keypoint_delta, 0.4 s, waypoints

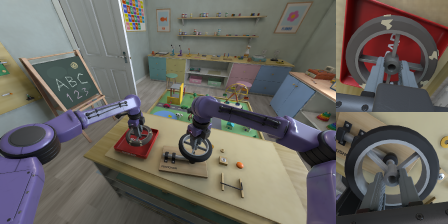R 132 436 338, 0 100 1, 85 0 53, 27. L -175 502 466, 1 100 0, -16 0 -99, 27. Base. Camera 601, 0 60 80, 100 0 0

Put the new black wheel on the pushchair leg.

R500508491510500502490500494 L488502505502500512498500492 B501500500
